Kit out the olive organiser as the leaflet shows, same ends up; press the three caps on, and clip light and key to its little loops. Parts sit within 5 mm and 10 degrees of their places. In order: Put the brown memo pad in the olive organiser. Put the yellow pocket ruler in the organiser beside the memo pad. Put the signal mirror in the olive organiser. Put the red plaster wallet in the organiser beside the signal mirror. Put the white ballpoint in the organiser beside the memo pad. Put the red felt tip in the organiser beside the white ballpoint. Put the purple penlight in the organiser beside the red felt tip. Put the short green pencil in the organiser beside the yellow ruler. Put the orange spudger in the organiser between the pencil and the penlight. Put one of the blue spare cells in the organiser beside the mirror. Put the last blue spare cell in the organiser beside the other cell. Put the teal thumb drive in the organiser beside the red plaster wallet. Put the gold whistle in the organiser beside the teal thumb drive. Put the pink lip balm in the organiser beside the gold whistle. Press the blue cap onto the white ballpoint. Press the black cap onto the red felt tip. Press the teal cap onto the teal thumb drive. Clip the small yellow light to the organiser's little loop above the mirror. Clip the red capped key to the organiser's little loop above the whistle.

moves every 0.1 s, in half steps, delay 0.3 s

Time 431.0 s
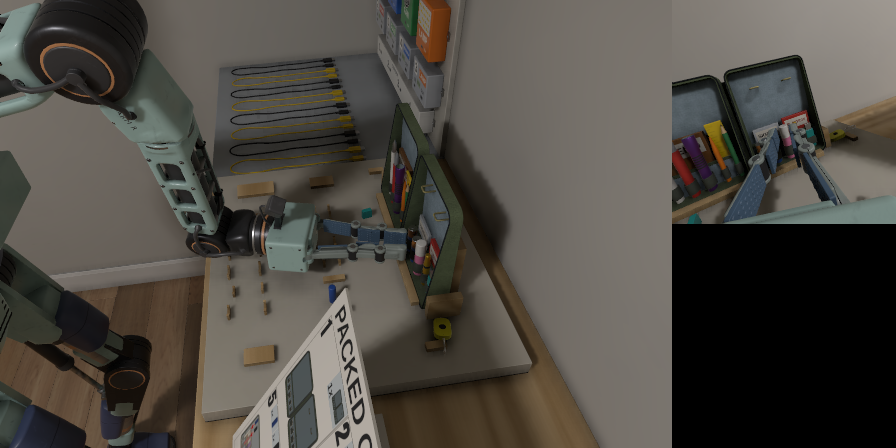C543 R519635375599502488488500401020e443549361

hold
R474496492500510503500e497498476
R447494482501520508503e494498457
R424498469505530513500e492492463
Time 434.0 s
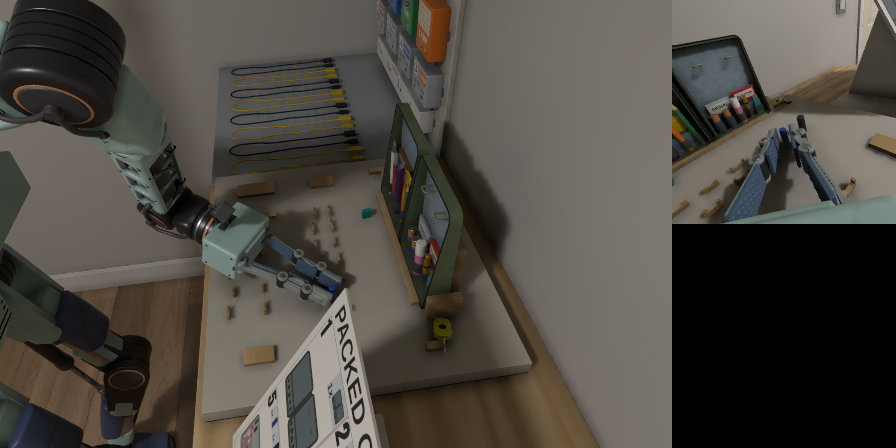C543 R493646365587529460458500409015e441550350

hold
R502484504500498500500
R506466512500492503500
R519458535503478507500
R529458559504466508500
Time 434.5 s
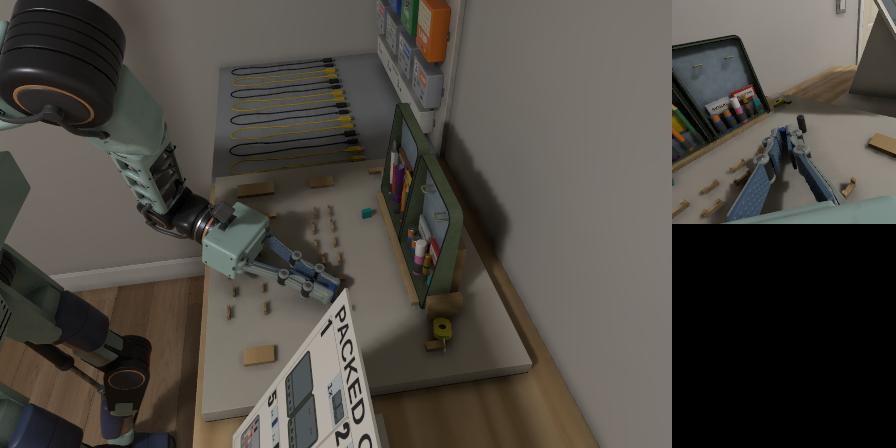C543 R493646365587528460458500409010e441550350

R537458572505456511500
R540458582508452510500
R539456584509448509500
R536456584507446505500
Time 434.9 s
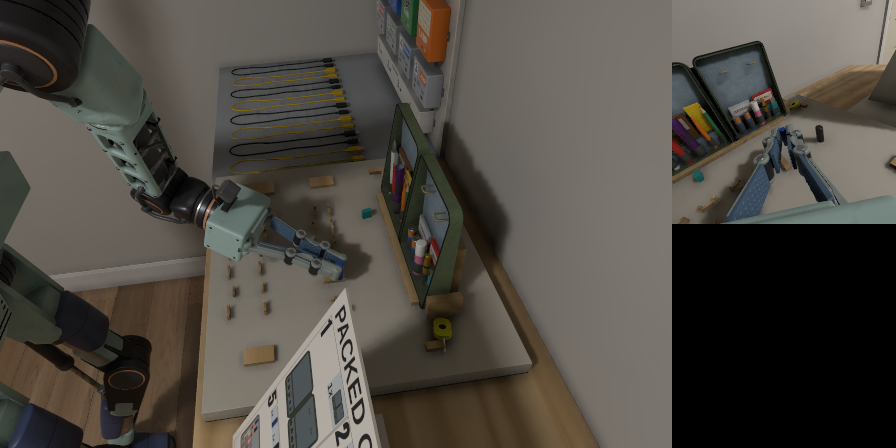C543 R498637374591534477476500403010e434534348

R532454583506444499500e465476446
R531452585505444496500e472504422
R530450582506446492500e479524419
R530452579504448488500e488540423
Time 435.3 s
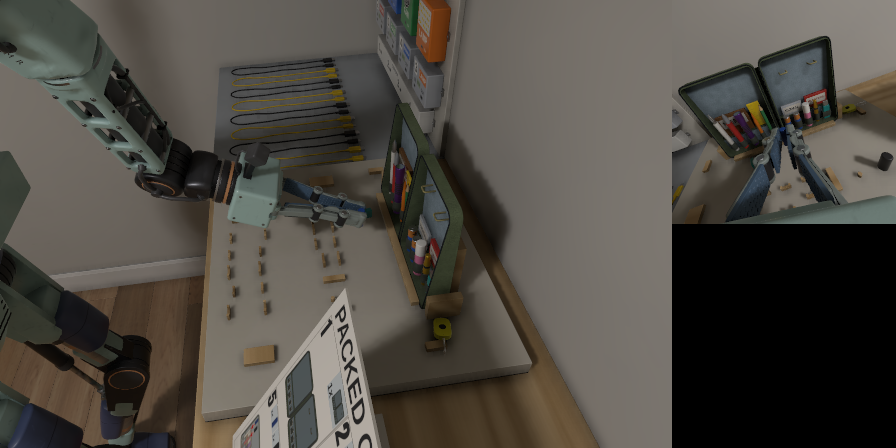C543 R505629390592539510509504400010e427524344

R527458573502454487500e496554429
R525464559499462487500e502562438
R518478540500474490500e503558453
R516488523500484493500e503546468
